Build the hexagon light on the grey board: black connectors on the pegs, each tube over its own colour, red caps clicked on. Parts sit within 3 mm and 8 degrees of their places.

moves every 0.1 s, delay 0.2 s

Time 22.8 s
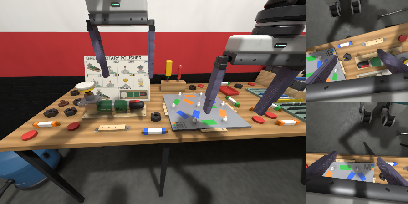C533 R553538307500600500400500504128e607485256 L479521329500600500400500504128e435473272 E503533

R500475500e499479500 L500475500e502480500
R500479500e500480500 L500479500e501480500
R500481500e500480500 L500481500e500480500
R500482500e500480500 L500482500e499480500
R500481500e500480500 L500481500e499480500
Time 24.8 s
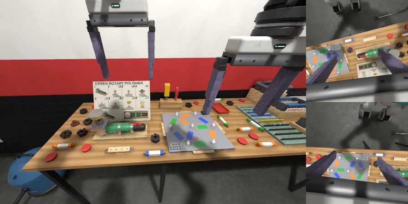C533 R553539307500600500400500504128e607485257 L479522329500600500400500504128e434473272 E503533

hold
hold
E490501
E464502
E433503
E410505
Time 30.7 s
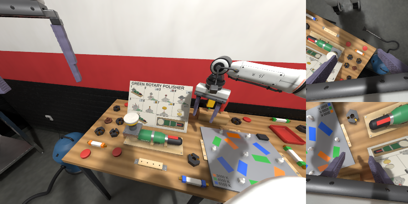C534 R564588351501600500422501563074e616525299 L434521308500600500410500456128e422472236 E474534

B519501559
L500500500 B517501553
R501500500 B514501545
L501500500 B511501537
B509500529
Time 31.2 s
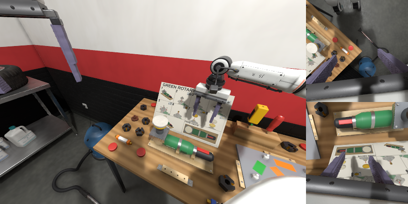C534 R564588351501600500422501563074e618525296 L434521308500600500410500456128e422472237 E474534

B507500521
R501500500 B504500512
R502500499 L501500500 B502500506
B502500510
B504500522
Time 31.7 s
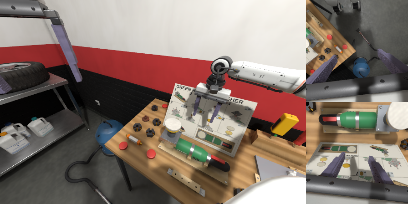C534 R564588351501600500422501563074e617526298 L434521308500600500410500456128e422472236 E474534

R498500501 B506500536
R497500501500500500500 B509500548
B511501558
L499500500 B512501565
R499500500 B513501570
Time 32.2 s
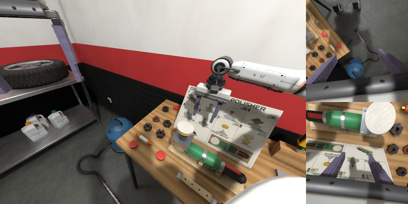C534 R564588351500600500422500563074e619526295 L434521308500600500410500456128e422472238 E474534

L499500499 B514501572
B513501571
B512500568
B511500562
B510501553
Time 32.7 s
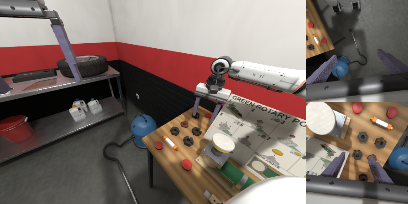C534 R564588351500600500422501563074e619526295 L434521308500600500410500456128e423472237 E474534

B508501542
L501500500 B506500530
B503500517
R503500500 L503499501
hold
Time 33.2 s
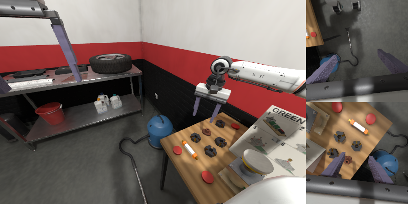C534 R564588351501600500422501563074e617526298 L434521308500600500410500456128e422472236 E474534

L500500500
hold
hold
hold
hold
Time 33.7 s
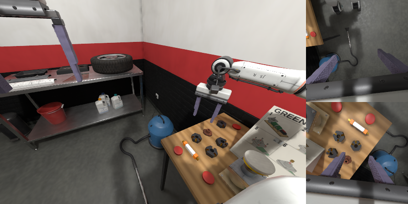C534 R564588351500600500422500563074e617526298 L434521308500600500410500456128e422472236 E474534

R512506506500506500500
R523512512500512500500
R531516514500515500500
R534518516500517500500
R535518517500518500500
R535518517500517500500
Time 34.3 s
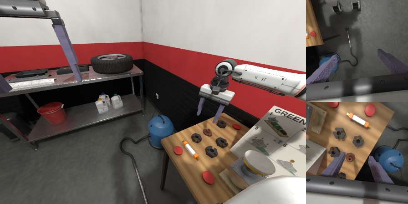C534 R571591355500600500430500571074e619529296 L434521308500600500410500456128e422472236 E474534

R535518517501517500500
R535518517501518499500
R535518517500518499500
R534518517500517500500
R534519517501517500500
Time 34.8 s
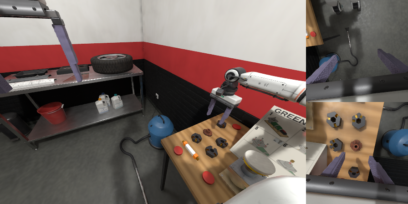C534 R592602365500600500461500592074e619531295 L434521308500600500410500456128e422472236 E474534

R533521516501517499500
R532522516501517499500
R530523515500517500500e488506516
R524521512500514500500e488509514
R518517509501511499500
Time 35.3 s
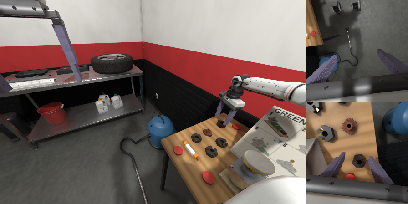C534 R609612373500600499491500600074e615531301 L434521308500600500410500456128e422472236 E474534

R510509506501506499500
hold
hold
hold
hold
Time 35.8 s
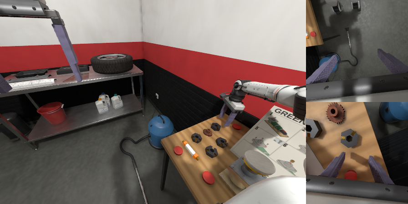C534 R619621378500600500511500599074e610534306 L434521308500600500410500456128e422472236 E474534

hold
R497500498
R483500492
R469501486
R462505483
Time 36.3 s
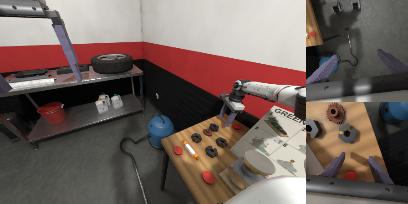C534 R619621378500600500511500599074e611534306 L434521308500600500410500456128e422472236 E474534

R463511484
R477518490500499501500
R493521496
R500514499
R500505500
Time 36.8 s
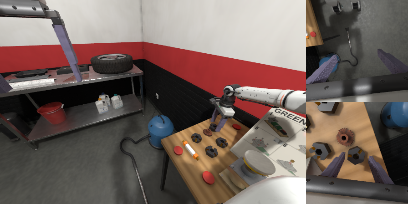C534 R602626371500600500510500599074e616534300 L434521308500600500410500456128e422472237 E474534

R500500500500500500500
R500500500500500500467
hold
hold
hold
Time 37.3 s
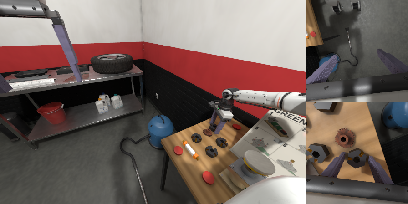C534 R602629370500600500510500599074e615535301 L434521308500600500410500456128e422472236 E474534

hold
hold
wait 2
R499483500
R498465499500501500500
R495455496500502500500
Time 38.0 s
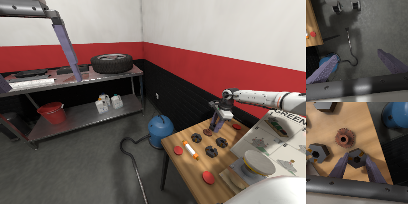C534 R602630370500600500510500600051e615535301 L434521308500600500410500456128e422472236 E474534

R492452493499503500500
R491451492499504500500
R490451492499504500500
R489451491500503500500
R489451491500504500500
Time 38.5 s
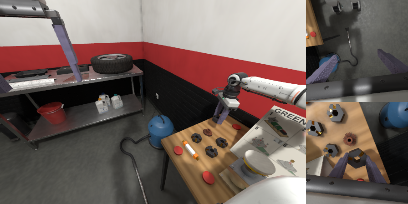C534 R599606368500600500514500599051e619533295 L434521308500600500410500456128e422472236 E474534

R489452491499504500500
R489454491499503500500
R491464493499503500500e496490504
R494475495e497491502
R497487498
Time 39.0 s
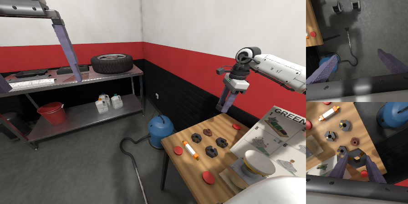C534 R593579363500600501521500598051e620531295 L434521308500600500410500456128e422472236 E474534

hold
hold
hold
B500500499
B500500489
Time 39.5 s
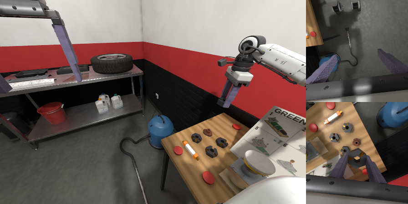C534 R591572361499600500523500597051e619528296 L434521308500600500410500456128e422472236 E474534

B500500472
R502500499 B500500456
L502500501 B500500450
B500500454
R499500500 L500500500 B500500467
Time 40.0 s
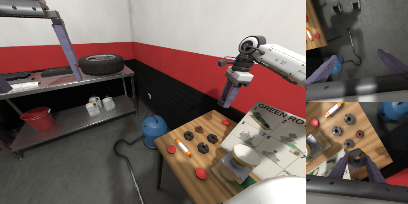C534 R591572361500600500523500597051e617528298 L434521308500600500410500456128e421472235 E474534

B500500486
R498500500 L498500499 B497500499
R498500501500500499500 B491500504
B485500505
B479500506
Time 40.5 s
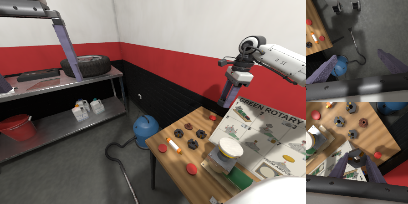C534 R591572361500600500523500597051e619528295 L434521308500600500410500456128e422472237 E474534

R501499499 B473500506
R500499499 B468500508
B463500510
B457499511
B452499512
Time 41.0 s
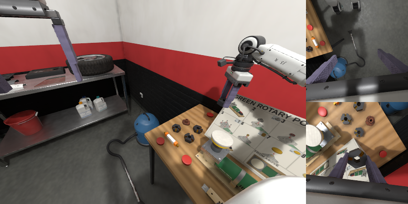C534 R591572361500600500523500597051e618528297 L434521308500600500410500456128e421472239 E474534

B448499513
B445499514
B441499516
B438499517
B435499517
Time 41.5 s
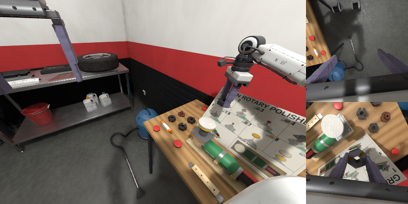C534 R591572361500600500523500597051e618528298 L434521308500600500410500456128e421472240 E474534

B432499517
B431499518
B430499518
B429499518
B428499518
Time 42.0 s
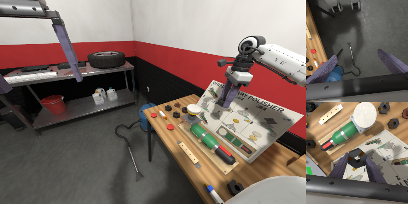C534 R591572361500600500523500597051e618528299 L434521308500600500410500456128e420472241 E474534

B429499519
B430499519
B431499518
B433499517
B435499517
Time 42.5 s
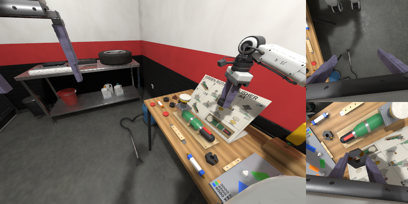C534 R591572361500600500523500597051e618528299 L434521308500600500410500456128e420472241 E474534

B438499516
B442499515
B446499514
B449499513
B453500512
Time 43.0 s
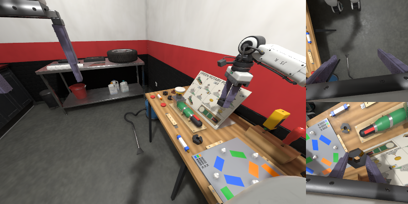C534 R591572361500600500523500597051e618528298 L434521308500600500410500456128e421472240 E474534

B458500511
B464500510
B469499508
B475500506
B481500505
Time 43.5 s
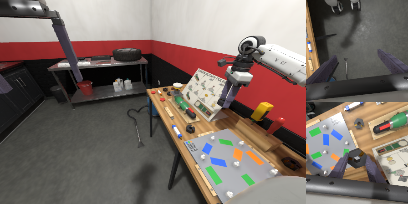C534 R591572361500600500523500597051e618528297 L434521308500600500410500456128e421472238 E474534

B486500504
B492500502
B498500498
B500500488
B500500473
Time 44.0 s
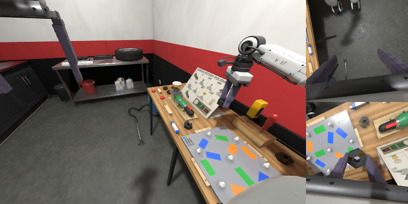C534 R591572361500600500523500597051e619528296 L434521308500600500410500456128e422472237 E474534

R502500499 B500500458
L503499500 B500500446
B500500437
R501500500500501500500 B500500432
B500500432
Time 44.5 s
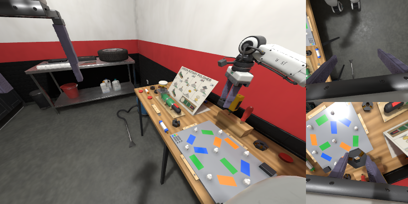C534 R591572361500600500523500597051e619528296 L434521308500600500410500456128e422472237 E474534

B500500435
B500500442
B500500453
B500500466
R498499500 B500500481
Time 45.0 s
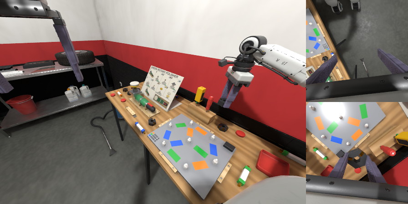C534 R592572361500600500524500597051e617529297 L434521308500600500410500456128e422472235 E474534

L498500499
R498500501
hold
R500500500500499500500
hold
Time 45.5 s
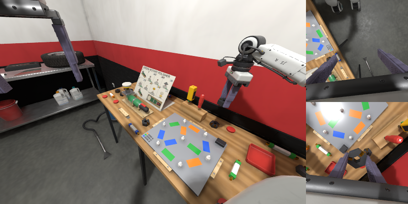C534 R591572361500600500523500597051e619528296 L434521308500600500410500456128e422472237 E474534

hold
hold
R496515498500501500500
R492530495500502500500
R491540493500502500500
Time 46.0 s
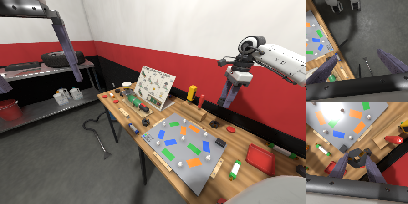C534 R591573361500600500523500597051e619528296 L434521308500600500410500456128e422472236 E474534

R489543493500502501500
R488545492500503501500
R488545492500503500500
R488545492500502500500
R488543492500502501500
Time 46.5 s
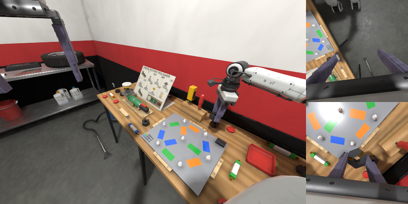C534 R585596357500600500527500596051e621533292 L434521308500600500410500456128e422472236 E474534

R490536493500502501500
R492526495
R495514498500501500500
R499504499
hold
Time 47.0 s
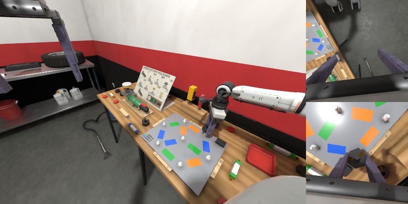C534 R580616354500600499530501595051e621535293 L434521308500600500410500456128e422472236 E474534

hold
hold
hold
R500505499
R500511497
R500515497
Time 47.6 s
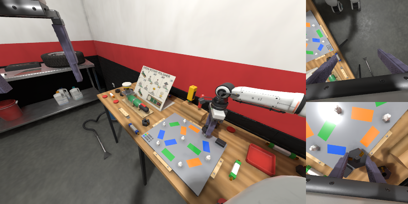C534 R580616354500600499531501595051e621535293 L434521308500600500410500456128e422472236 E474534

R500517499
R500516500
R501514500
R500509500
R500503500500500500500
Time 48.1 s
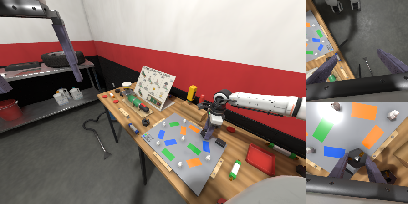C534 R580625353500600500531500595051e621535294 L434521308500600500410500456128e422472236 E474534

hold
hold
R500500500500500500517
hold
hold
hold
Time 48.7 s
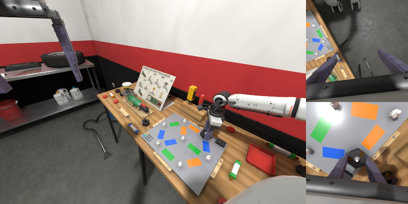C534 R580626353500600500531500595051e620536294 L434521308500600500410500456128e422472236 E474534

hold
hold
R501491500
R502475501500499500500
R505469505500494500496
R511477510500487500500
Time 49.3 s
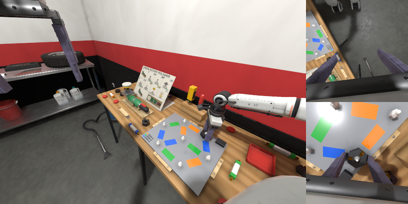C534 R580626353500600500531500595068e621536294 L434521308500600500410500456128e422472236 E474534

R516486515500483500500
R519491517500483500500
R519494518500483499500
R519496519500482499500
R519499519500482500500e493495509
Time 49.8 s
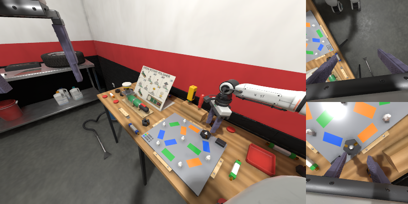C534 R586613359499600500508500600064e621535293 L434521308500600500410500456128e422472236 E474534

R520502518500482500500e493494509 Le499498500
R520505518501482499500e492496510
R518508517501482499500e492499510
R517510516501482500500e491499512
R517513515500482500500
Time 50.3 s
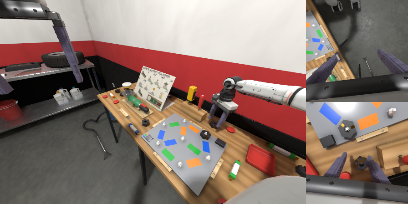C534 R597614369500600499474500596064e617533298 L434521308500600500410500456128e421472236 E474534

R514514514500484500500
R511513511500487499500
R507508507501491499500
R503503503501496500500
hold
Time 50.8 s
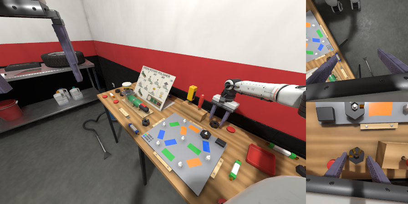C534 R605620377500600499445501584064e611533305 L434521308500600500410500456128e422472236 E474534

hold
hold
R500510499
R500520499
R500520500
